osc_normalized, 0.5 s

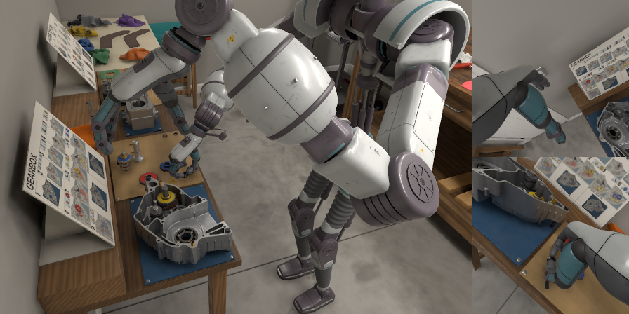R 579 -139 17, 3 0 -100, 97 24 3, 2, tips 25 42 133, 27 74 135, 9 56 78. L 729 302 521, 0 0 -100, -100 0 0, 119, tips 22 14 152, 30 -130 154, 6 -130 154. Base. Camera 773 870 895, -29 -74 -61, -94 35 3

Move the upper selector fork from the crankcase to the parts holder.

[-0.004, -0.005, -0.065, 0.007, -0.001, 0.000, 1.00, 0.000, 0.000, 0.000, 0.000, 0.000, 0.000, 0.000, 0.000, 0.000, 0.000, 0.000, 0.000, 0.000, 0.000, 0.000, -1.00, 0.000, 0.000, 0.000, 0.000, 0.000, 0.000, 0.000, 0.000, 0.000, 0.000, 0.000, 0.000]
